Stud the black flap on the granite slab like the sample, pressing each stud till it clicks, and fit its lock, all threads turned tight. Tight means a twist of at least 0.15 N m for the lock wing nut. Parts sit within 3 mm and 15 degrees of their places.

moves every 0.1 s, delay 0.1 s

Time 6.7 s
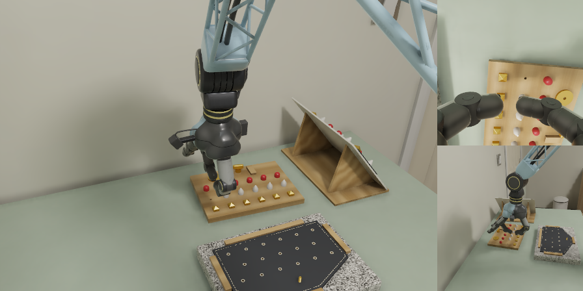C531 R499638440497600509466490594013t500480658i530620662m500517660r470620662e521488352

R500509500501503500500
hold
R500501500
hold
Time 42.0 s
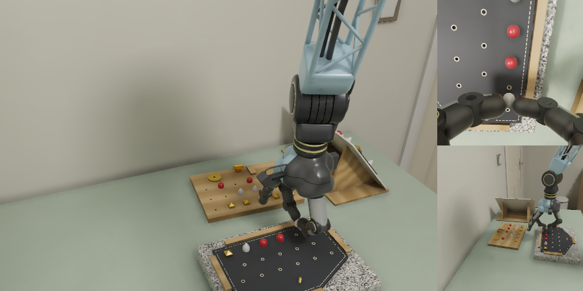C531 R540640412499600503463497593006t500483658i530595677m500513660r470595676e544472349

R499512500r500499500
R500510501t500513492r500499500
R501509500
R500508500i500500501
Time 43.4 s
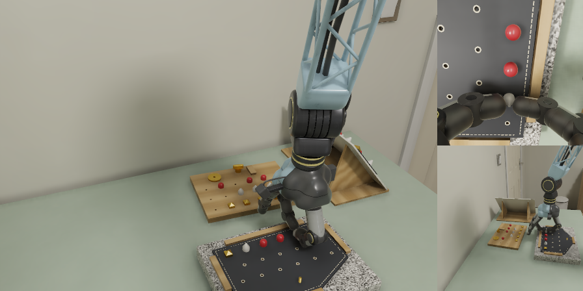C531 R540647412499600503464497593006t500483658i530595677m500513660r470595676e543477353

R500498500t500498500m500501500
R500496500t500498500m500502500
R500490500t500498500i500502499m500503500r500502499
R500484503i500516491r500515492
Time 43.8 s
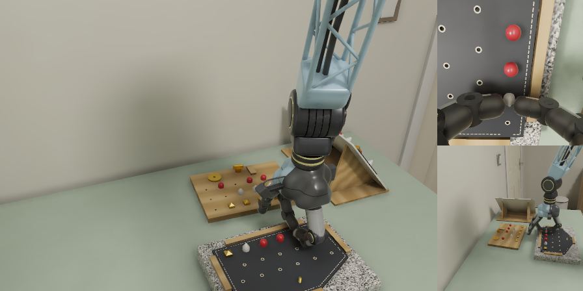C531 R540647412499600503464497593009t500482658i530595677m500514660r470595676e543476353

R502482519501501500500i500522487r500517491
R504485537500502500500i500522486r500516490
R505491554500503500500i500515489r500515490
R506497561500503501500i500509493r500513490
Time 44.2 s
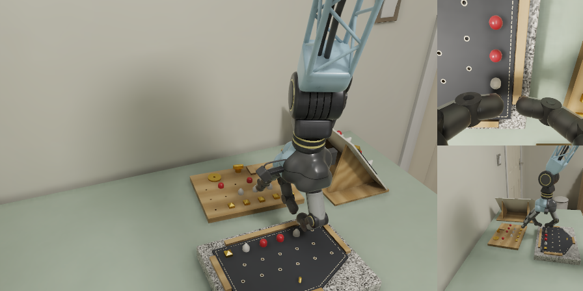C531 R541640419499600504465496594013t500481658i530615665m500517660r470610668e544475352

R506500558501503501500i500505495r500510492
R505502552
R504504541502502500500i500502498r500503497
R503508531i500505496
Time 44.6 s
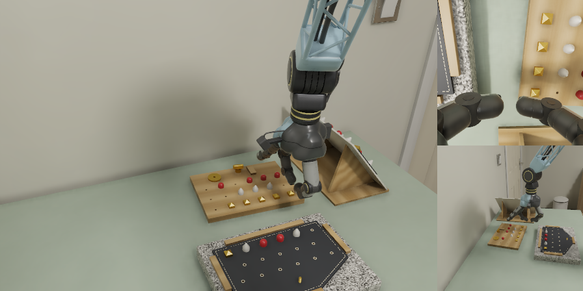C531 R543639443499600504468496595013t500481658i530621660m500517660r470621661e546486361

R501509519i500505496
R500508510501501500500r500503497
R500505503
R500502501r500503497
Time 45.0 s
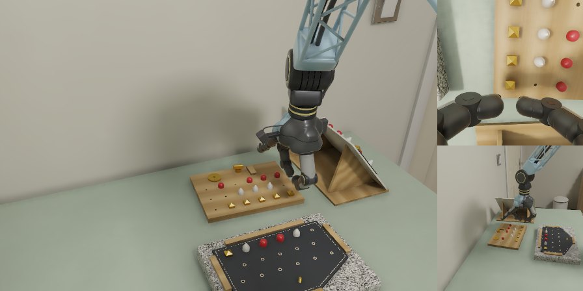C531 R544643453499600505470495595013t500481658i530624658m500517660r470619662e546493366

Rr500503497
Rr500503497
Rr500503497
hold
R500500499
hold
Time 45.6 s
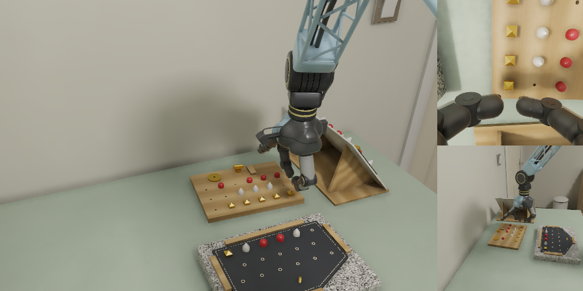C531 R544643453499600505471495595013t500481658i530623658m500517660r470616665e546493366

Rr500506495
hold
hold
R500507500r500505496
R500514500500500501500r500505496
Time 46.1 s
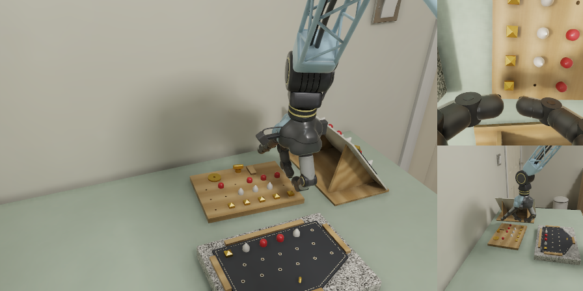C531 R544643453499600505471495595013t500481658i530623658m500517660r470618663e546493366

R500520500r500505496
R500520501r500504496
R500515500r500503497
R500509500t500502500m500499500
